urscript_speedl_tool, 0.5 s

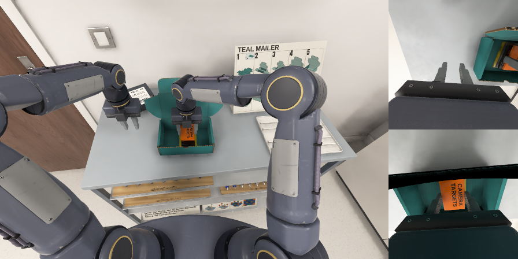R -28 577 438, 0 100 0, 100 0 6, 55. L -238 514 417, 0 100 0, 100 0 5, 30. Base. Head 0 52. Camera 1493, 0 79 61, 100 0 0

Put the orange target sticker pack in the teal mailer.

speedl(in_tool([0.000, 0.001, 0.024, -0.01, 0.01, 0.00]), a=5) # right
rq_move(96) # right
speedl(in_tool([0.000, 0.000, 0.000, 0.00, 0.00, 0.00]), a=5) # left
rq_move(185) # left
set_base([0.000, 0.000, 0.000])
set_head([0.00, 0.00])
